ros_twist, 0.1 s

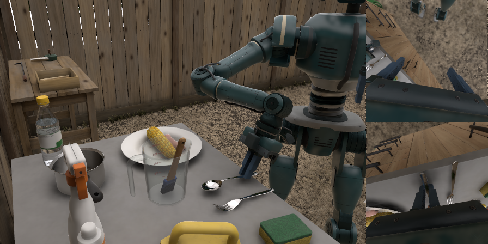R 472 -273 28, 29 -30 -91, 71 70 0, 10. L 382 45 250, 0 0 -100, 0 100 0, 110. Camera 1201 -253 502, -88 -25 -41, -28 96 1

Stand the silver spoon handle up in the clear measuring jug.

right_twist: {linear: {x: -0.014, y: 0.038, z: 0.218}, angular: {x: 0.33, y: -0.02, z: -0.21}}
right_gripper: {position: 0.000}
left_twist: {linear: {x: 0.000, y: 0.000, z: 0.000}, angular: {x: 0.00, y: 0.00, z: 0.00}}
left_gripper: {position: 0.110}
